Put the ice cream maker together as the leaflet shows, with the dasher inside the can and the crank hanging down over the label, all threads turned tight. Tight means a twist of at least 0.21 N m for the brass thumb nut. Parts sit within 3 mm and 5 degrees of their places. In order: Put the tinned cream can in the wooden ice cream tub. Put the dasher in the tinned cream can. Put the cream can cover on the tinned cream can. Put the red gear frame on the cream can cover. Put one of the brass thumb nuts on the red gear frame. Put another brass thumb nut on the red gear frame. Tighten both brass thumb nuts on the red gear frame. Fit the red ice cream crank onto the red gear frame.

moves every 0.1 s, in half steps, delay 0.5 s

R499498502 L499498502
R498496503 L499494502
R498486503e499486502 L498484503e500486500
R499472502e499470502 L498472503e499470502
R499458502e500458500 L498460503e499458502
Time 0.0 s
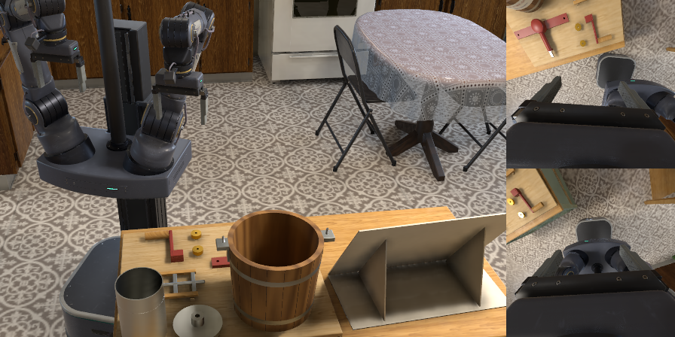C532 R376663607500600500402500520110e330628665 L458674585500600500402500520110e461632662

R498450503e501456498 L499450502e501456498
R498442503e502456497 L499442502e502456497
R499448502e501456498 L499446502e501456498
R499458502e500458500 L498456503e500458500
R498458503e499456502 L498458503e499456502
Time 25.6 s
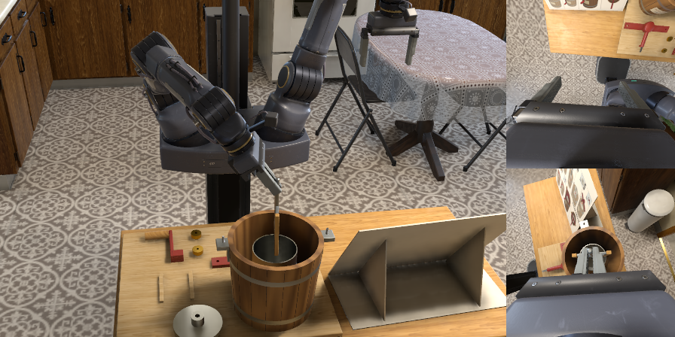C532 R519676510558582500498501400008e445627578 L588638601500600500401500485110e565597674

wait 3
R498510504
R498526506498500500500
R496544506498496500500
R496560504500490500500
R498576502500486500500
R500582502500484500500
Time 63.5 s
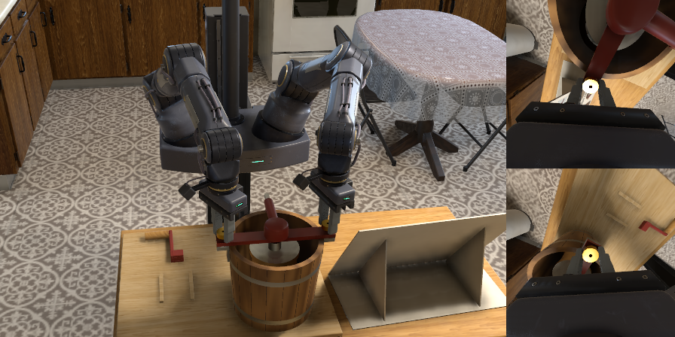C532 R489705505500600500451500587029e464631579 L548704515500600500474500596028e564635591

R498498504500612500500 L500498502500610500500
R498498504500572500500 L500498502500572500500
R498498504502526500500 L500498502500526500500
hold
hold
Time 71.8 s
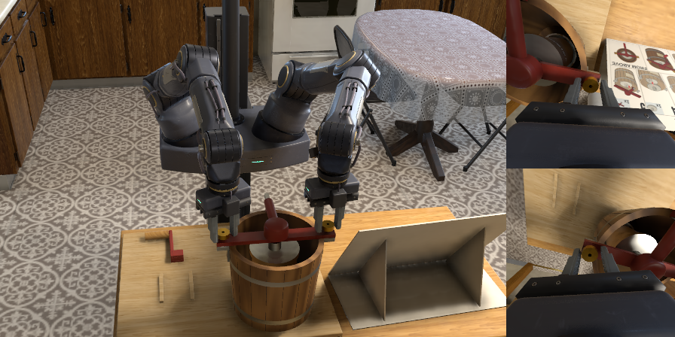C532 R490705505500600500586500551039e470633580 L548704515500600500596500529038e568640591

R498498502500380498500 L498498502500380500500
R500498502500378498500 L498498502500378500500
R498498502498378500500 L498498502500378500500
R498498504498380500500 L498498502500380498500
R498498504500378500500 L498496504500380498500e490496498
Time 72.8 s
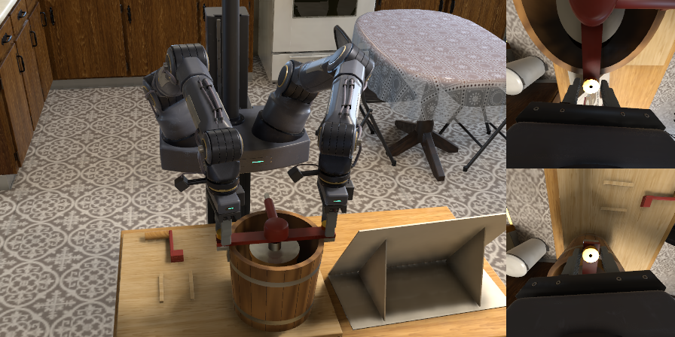C532 R489705505500600500458500591039e464631579 L548705515500600500482500598038e563635591

R498498502500380500500 L500498502500380500500
R498498502500378500500 L500498502500378500500
R500498504500378500500 L498498502500378500500
R500500504500380500500 L498498504500380500500
R500498502500380500500 L498498504500380500500
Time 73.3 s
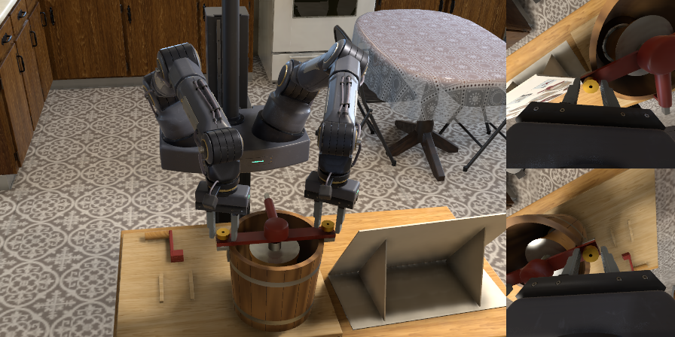C532 R489705505500600500400500504039e459632577 L548705515500600500404500528038e560633592

R498498502500378500500 L500498502500378500500e486502497
R498500502500382500500 L500498502500382500500
R498500504500380500500 L500500504500380498500
R500498504500382498500 L498498502500382498500
R500498502500380498500 L498498502500380500500
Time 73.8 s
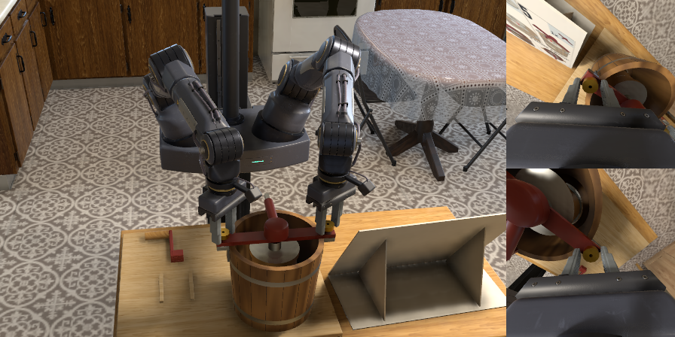C532 R490705505500600500452500412039e455633575 L548705515500600500432500427038e556630592

R498498502500380500500 L500498502500380500500
R500498502500378500500 L500498502500378500500
R500498502500388500462 L500498502500388500462
R498500502500428500500 L500498504500428500500
R500500504500474500500
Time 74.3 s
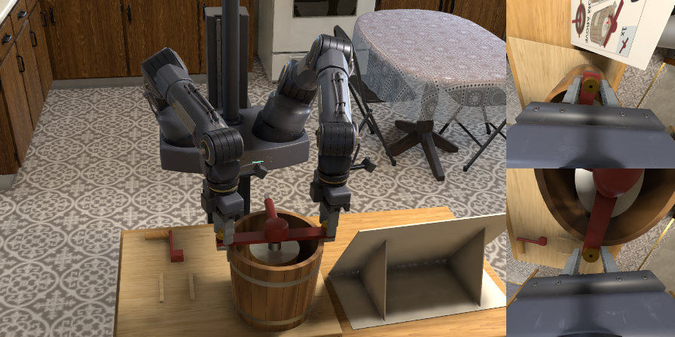C532 R489705505500600500565500424039e450635573 L548705515500600500545500411038e550629592

L498498502500496500500
hold
hold
R498498502498508500500 L500500502498508500500
R498498504498550500500 L500500502498550500500
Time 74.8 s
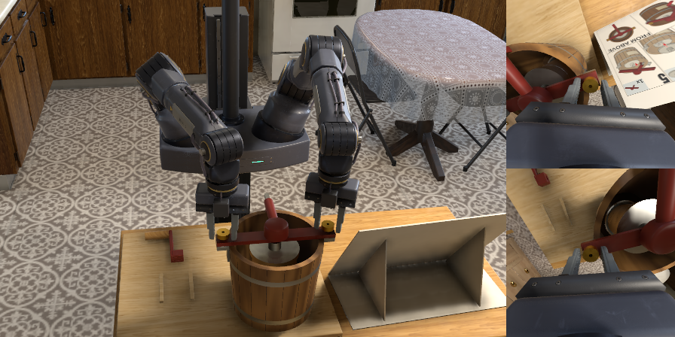C532 R489705505500600501600500502039e448637572 L549705515500600501597500477038e546628592

R498498504500594500500 L500500502500594500500
R500498504500618500500 L500500502500616500500e526510497
R500498504500622500500 L500500502500622500500
R500498504500622500500 L500500502500622500500
R498498504500622500500 L498500502500622500500
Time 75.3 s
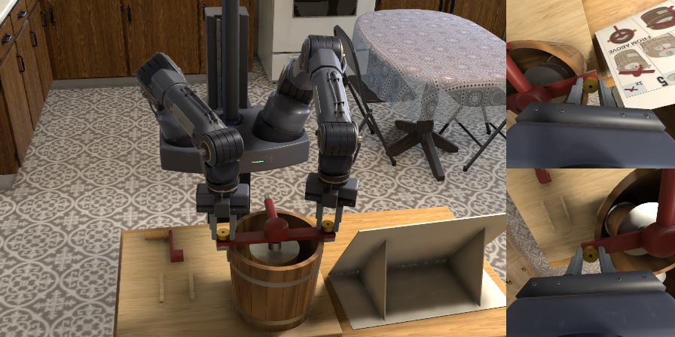C532 R489705505500600500600500500029e448637572 L548704515500600500597500476028e546628592

R498498504500620500500 L498500502500620502500
R498498504500622500500 L498500502500622502500
R498498504500620500500 L498500502500620500500
R498498504500624500500 L498500502500622502500
R498498504500620500500 L498500502500620502500
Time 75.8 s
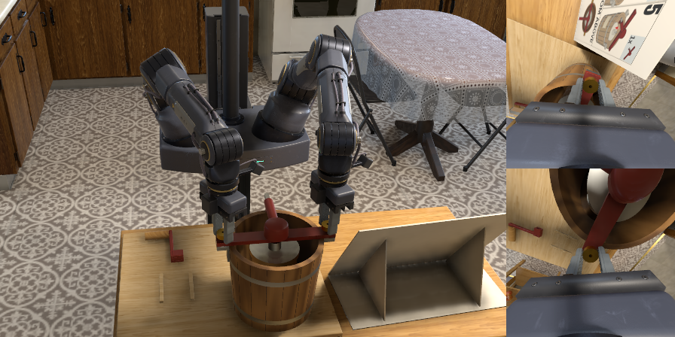C532 R489705505500600500555500416029e451634573 L549705515500600500532500405028e551629592

R498498504502620500500 L500500502500620500500
R498498504502622500500 L500500502500620500500
R498498504502620500500 L500500502500620502500e522518497
R498498504500620500500 L500500502500620502500
R498498504500620500500 L500500504500620502500
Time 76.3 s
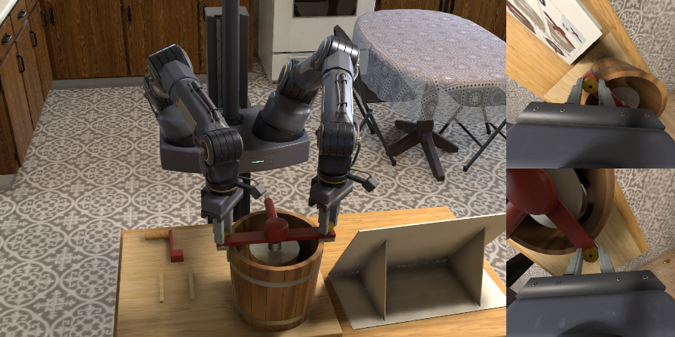C532 R489705505500600500450500414029e455633575 L548705515500600500430500428028e556631592

R498498504502622500500 L500500502500620502500
R498498504502622500500 L500500502500622500500
R498498504500622500500 L500500502500622500500
R498498504500622502500 L500500502500622502500
R498498504500618502500 L500500502500620502500
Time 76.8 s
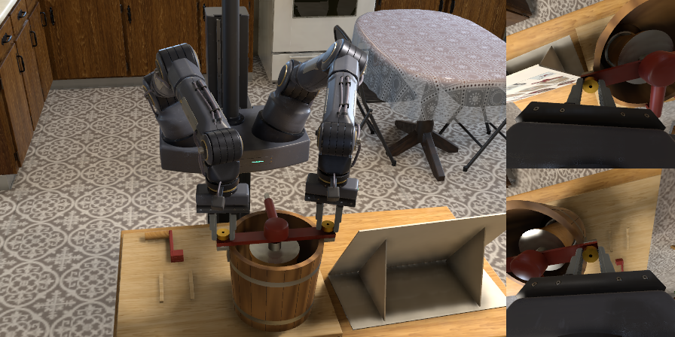C532 R489706505500600500400500506029e459632577 L548705515500600500405500531028e560633591

R498498504502618500500 L500500502500618500500
R498498504502622500500 L500500502500620500500e514520493
R498498504500622502500 L500500502500622500500
R498498504502620502500 L500500502500620500500
R500498504502612500500 L500500502500612500500
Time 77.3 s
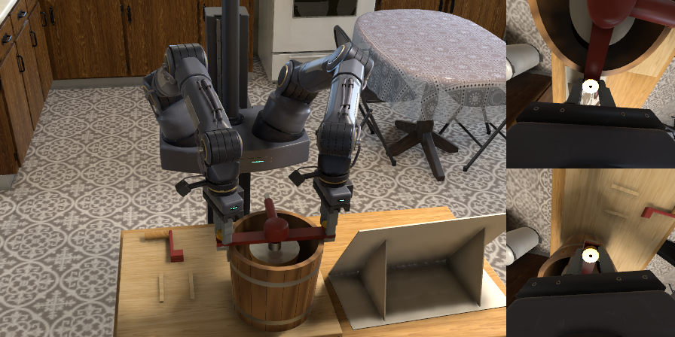C532 R489706505500600500462500593029e464631579 L548705515500600500486500599028e564635591

R500498504500570500500 L500500502500572500500
R500498504500528500500
L500500502500504500500
hold
hold
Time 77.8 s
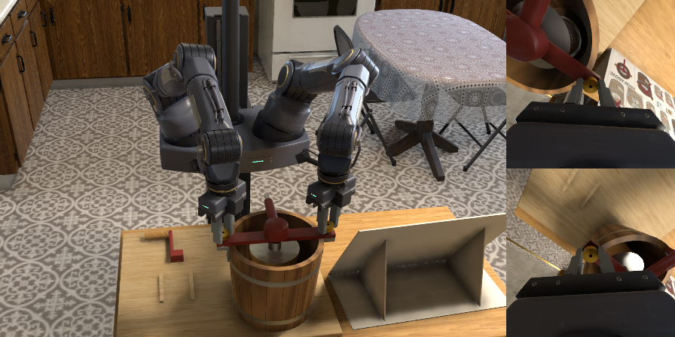C532 R489706505500600500565500576029e469632580 L548705515500600500582500558028e567639591

R498498504500498500510 L500500502500498500510
hold
hold
hold
R500498502
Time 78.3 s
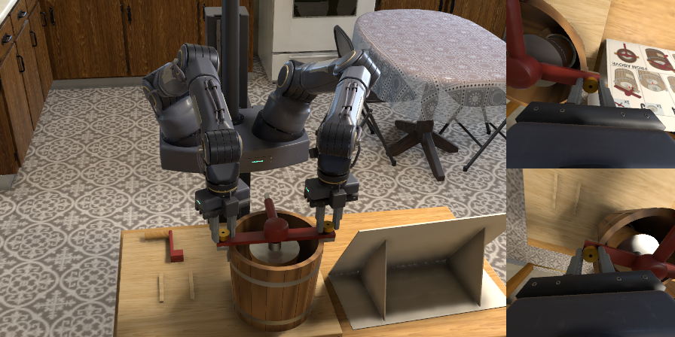C532 R489706505500600500586500551029e470632580 L548705515500600500596500529028e568639591

hold
R498498502500492500500 L496496502500492500500
R498498502500456500500 L496496502500456500500
R498498502500418500500 L498498502500418500500
R498498502500398500500 L500498502500396500500
R498498502500392498500 L500498504500392500500e494498500
R500498502500392498500 L498498504500394500500
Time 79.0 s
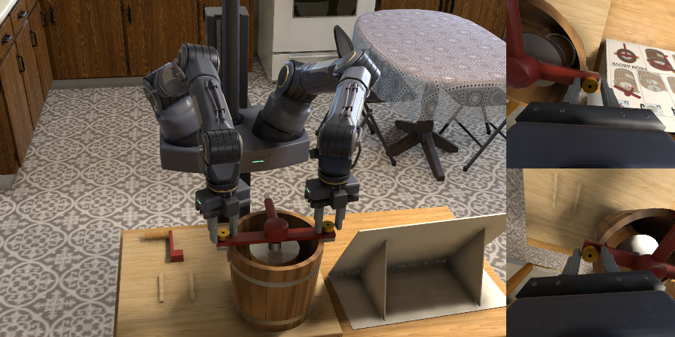C532 R490706505500600500585500552039e470632580 L549705515500600501596500530038e568639591

R498500502500394500500 L498500502500396498500
R498498502500394500500 L498498502500394498500
R498498504500396500500 L500498502500394500500
R498498504500394498500 L498498504500394500500
R498500502500394498500 L498498504500394500500
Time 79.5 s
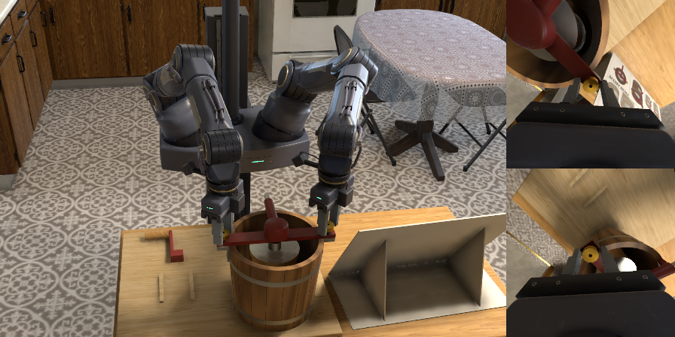C532 R489706505500600501522499598039e466632579 L549705515500600501545500589038e566637591

R498500502500394500500 L498498502500394500500
R500498502500392500500 L498498502500392500500
R500498504500392500500 L500498502500392500500
R498498502500392500500 L500498504500392500500e490500496
R498498502500394500500 L498498502500394500500
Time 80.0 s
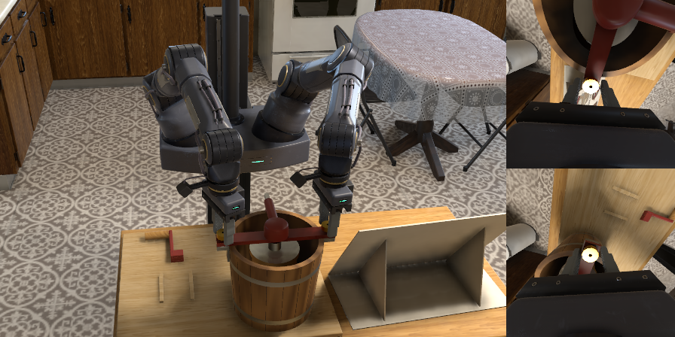C532 R489706505500600501432500573039e462632578 L548705515500600500452500588038e563634591

R500498502500400498462 L498498502500400500462
R500498504500438498500 L500498502500438500500
R498500504500476500500 L500498504500476500500
L500498502500496500500
hold
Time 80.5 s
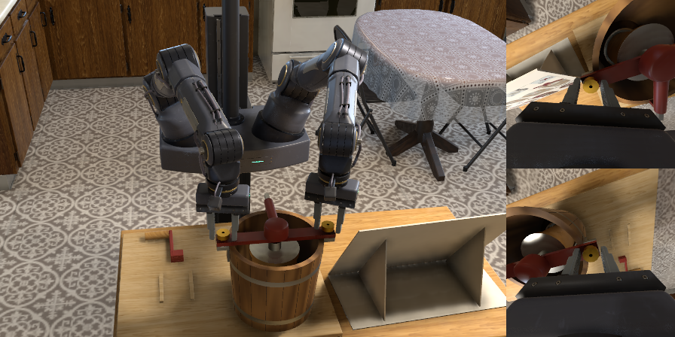C532 R489706505500600501401500484039e458633576 L549705515500600500400500508038e559633592

hold
R500498502498508500500 L500498502500508500500
R500498502500544500500 L500498502500544500500
R500498502500584500500 L500498502500586500500
R498498502500606500500 L500498502500606500500
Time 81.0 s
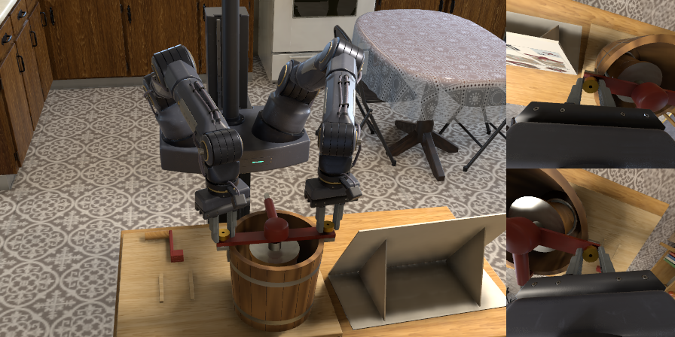C532 R489706505500600501414501448029e457633576 L548705515500600500404500471028e558632592

R498498502500610502500 L500498502500608500500
R498498502500608502500e526502505 L500498502500608500500
R498498502500608502500 L500498504500610500500
R498498502500610502500 L500498502500610500500e518518497
R498500502500612502500 L500498502500610500500
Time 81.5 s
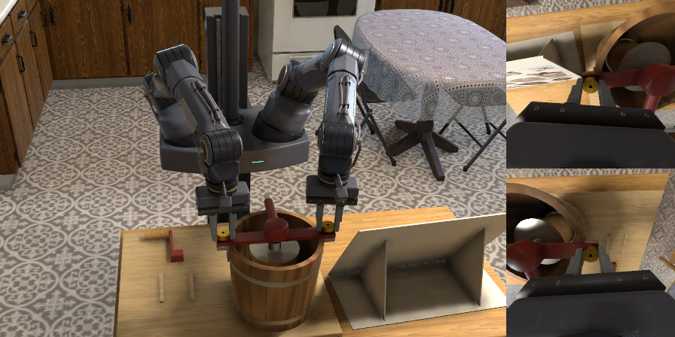C532 R489706505501600501401501488029e458632576 L548705515500600500401500513028e559633592

R498500504500610502500 L500498502500610500500
R498498504500608502500 L500498502500608502500
R498498504500598502500 L500498502500598502500
R498498504502584502500 L500498502500584500500
R498498504502564500500 L500498502500564500500
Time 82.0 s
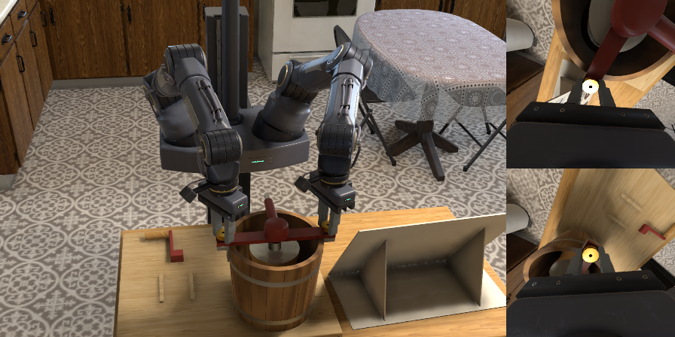C532 R489706505501600500437500577029e463631578 L548705515500600500458500591028e563635591

R498498504500550500500 L500498502500550500500
R498498504500536500500 L500498502500538500500
R498498504500526500500 L500498502498526500500
R500498504500516500500 L500498502498514500500
L498498502500508500500
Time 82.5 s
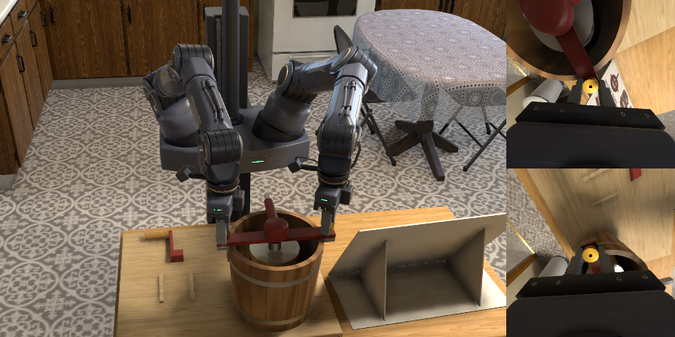C532 R489706505500600500523500597029e467632580 L548705515500600501546499589028e566638591

hold
hold
R498498504500502500517 L498498504500502500517
hold
hold
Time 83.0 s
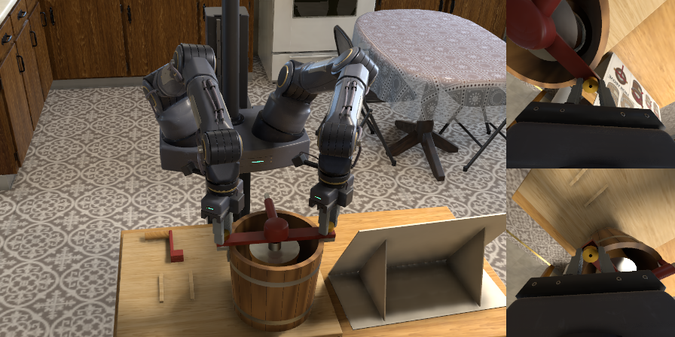C532 R489706505500600500541500591029e468632580 L549705515500600500562500579029e567638591

hold
hold
hold
R500496500 L500496502
R498484502 L498482502
R498470502500498500495 L500464504
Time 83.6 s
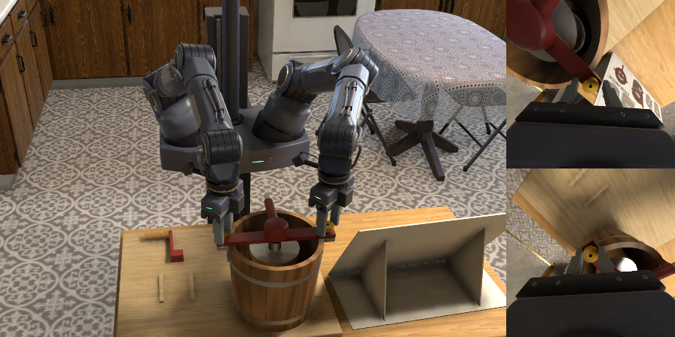C532 R489706505500600500541500591033e468632580 L548705515500600501563500578046e567638591

R494460506502486498500 L505442520498492500500
R488464510504470494500 L512428542500480500500
R479474517506442488500 L525426575500466500500
R469484525507414482500 L538434603500452500540
R463488530507400480500 L553450616500446500540
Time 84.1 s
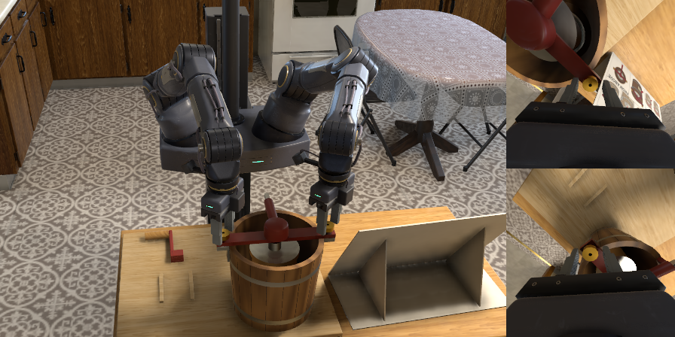C532 R489704505500600500542500591046e468632580 L548703515500600501563500578046e567638591

R461486530507392480500 L565462617502442500540e544436608
R461486530509390480500 L577476613502442500540
R459488530511390480500 L585486611502442500540
R457488532509390480500 L587490611502442500540
R457488532509392480500 L585488609502444500536
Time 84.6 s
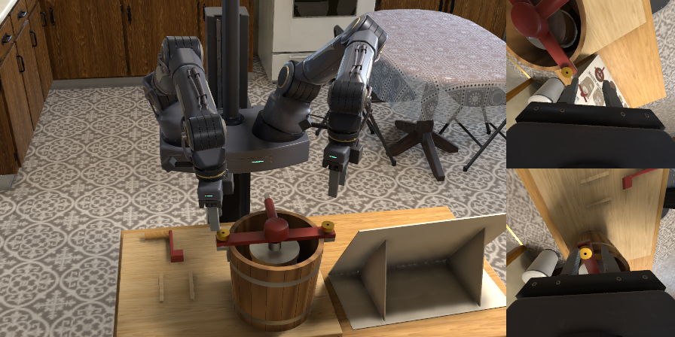C532 R484697509508599507492494600041e461627581 L555686532500600500539500592046e573622605

R457490532509392478500 L585488609500444500500
R457494532509392476500 L584488607500444500500
R455498536509392474500 L582490603502446500500
R460504540509392472500 L572490593502452500500
R464512542509394468500 L551492568502466500500
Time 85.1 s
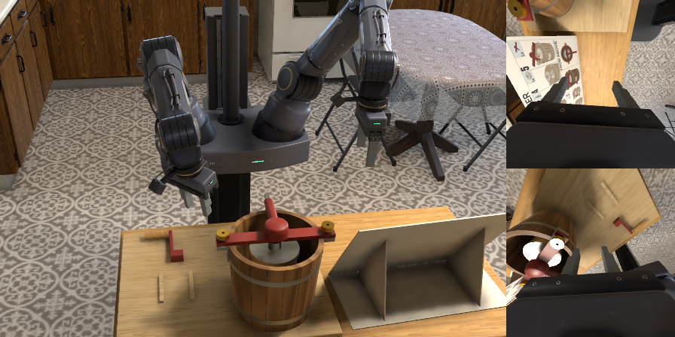C532 R474694517510596525411497546041e449627578 L576681561500600500487500599086e580607636

R466520547510394462500 L534494545500478500500
R468532555514402457500 L515498519500490500500
R473544563516404453500
R477552567518404449500 L498498502502500498500
R477556571520404447500
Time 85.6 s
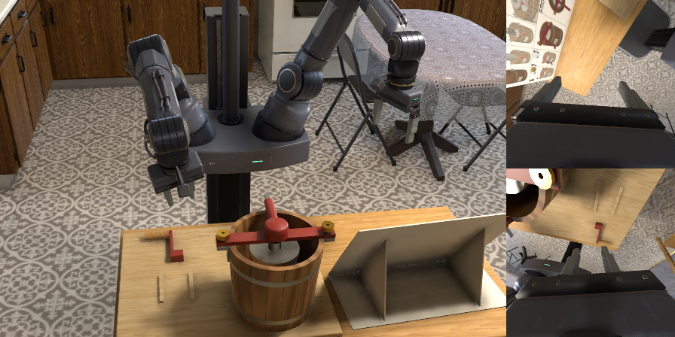C532 R463693525500592539414520452041e442627577 L597678587500600500443500582110e574599658

R477556569522406447500
R477556567522406447500
R480562561520408445500
R482568551520412443500
R488576539520418445500
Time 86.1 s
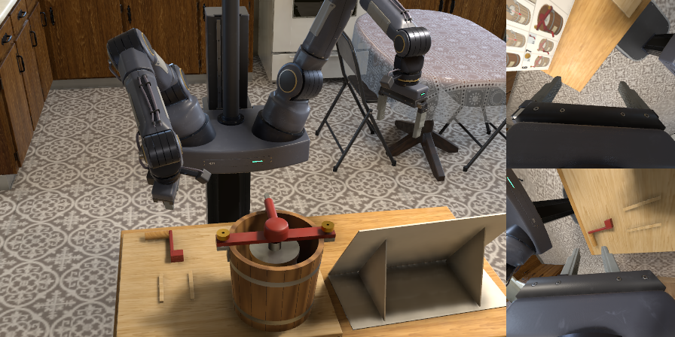C532 R456705541498586551498551414041e431625579 L600678591500600500437500578110e571598661

R491578524520428447500
R495580514520434447500
R496584508520438447500
R500566504516452459500
R500542502511468474500
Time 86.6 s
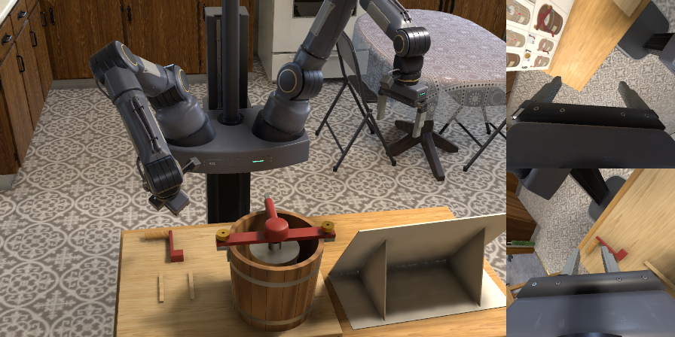C532 R451722556491578562581542459041e421632576 L600678591500600501437500578110e572598661

R500520502503484486500
R498510502502494494500
R498502502500498498500
hold
hold
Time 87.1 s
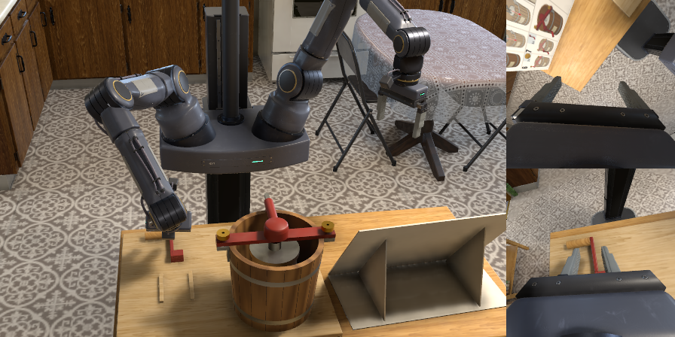C532 R450741559487571570599505513041e418652568 L600678590500600501437500578110e572598661

hold
R502512498
R504526496500502500500
R504542496
R502548498
R500546500
